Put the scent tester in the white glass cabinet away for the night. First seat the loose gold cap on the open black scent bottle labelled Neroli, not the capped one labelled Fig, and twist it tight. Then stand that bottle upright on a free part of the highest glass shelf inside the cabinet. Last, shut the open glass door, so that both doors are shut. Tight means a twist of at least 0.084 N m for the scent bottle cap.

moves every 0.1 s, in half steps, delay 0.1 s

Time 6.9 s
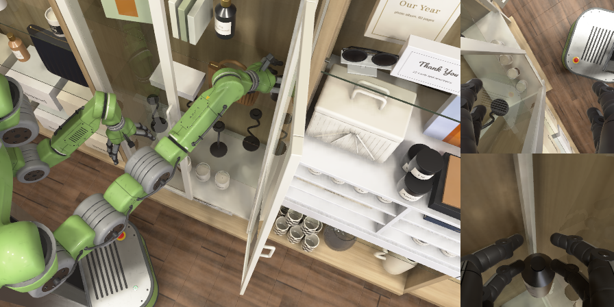C565 R547771447568550554562500422031t518477646i518524646m482524646r482476646e454754356 L424831411515599497419511442126t518574647i518426647m482426647r482574647e354804381

R498498496
hold
hold
R500502498
R502506498
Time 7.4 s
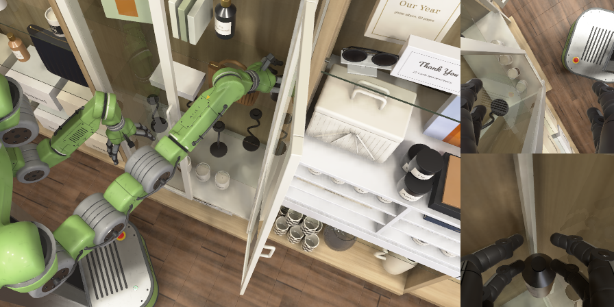C565 R547771447568550554562500422031t518477646i518524646m482524646r482476646e454753356 L424831411515599497419510442126t518574647i518426647m482426647r482574647e354804381

R504506498
R504506498t500502500i500498500m500498500r500502500
R502506500t500508500i500492500m500492500r500508500
R500508498t500506500i500494500m500494500r500506500
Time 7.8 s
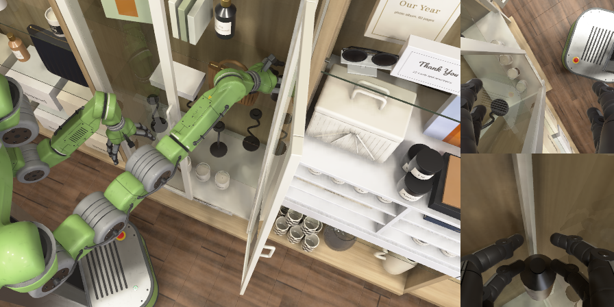C565 R548772448568550554562500422030t518477646i518524646m482524646r482476646e455752356 L424831411515599497419510442126t518574647i518426647m482426647r482574647e354804381

R500500498t500503499i500494498m500494498r500506498
Rt500501500i500499500m500499500r500501500
Rt500504500i500496500r500501500
Rt500503501i500498501m500502501r500498501
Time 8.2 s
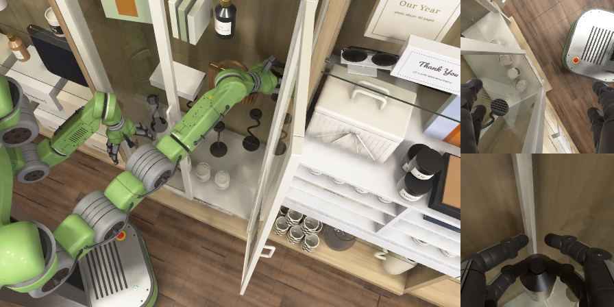C565 R549774448568550554562500422018t518483646i518517645m482518646r482482646e455752357 L424831411515599497419510442126t518574647i518426647m482426647r482574647e354804381

Rt500504500i500496500
Rt500500499i500498499m500497499r500503499
Rt500505498i500492497m500489497r500511497
Rt500509496i500486494m500483494r500517494
Rt500510496i500486494m500483493r500517493
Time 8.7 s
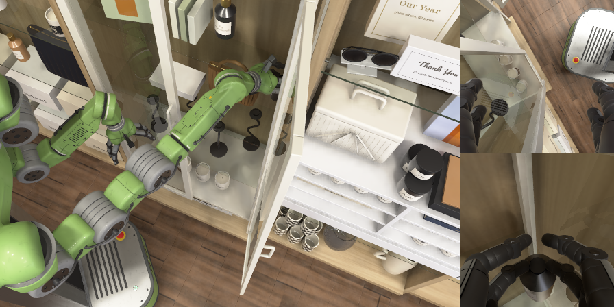C565 R549774448568550554562500422009t518487645i518513645m482517646r482483646e455752357 L424831411515599497419510442126t518574647i518426647m482426647r482574647e354804381

Ri500491496
Rt500501500i500498500m500488496r500512496
Rt500496502i500506503m500496499r500504499
R496498494
R496496492i500504501m500495498r500505498
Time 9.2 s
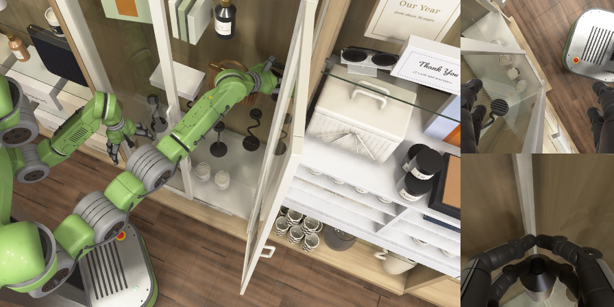C565 R549774448568550554562500422000t518492644i518506643m482516646r482484646e455752357 L424831411515599497419510442126t518574647i518426647m482426647r482574647e354804381

Rt500503499i500495498m500488496r500512496
Rt500508497i500489495m500483494r500517494
hold
Rt500504498i500494497m500485494r500515494
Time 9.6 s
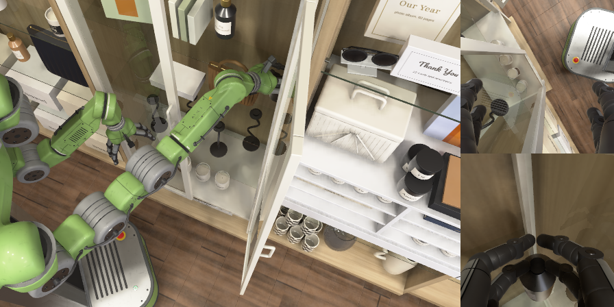C565 R549774448568550554562500422000t518492644i518506643m482516646r482484646e455753356 L424831411515599497419510442126t518574647i518426647m482426647r482574647e354804381

Rt500496501i500505502m500495498r500505498
Rm500496498
R498494494i500505502m500496499
R498490494t500503499i500496498m500488496r500512496
R497486490t500510496i500487494m500480492r500520492
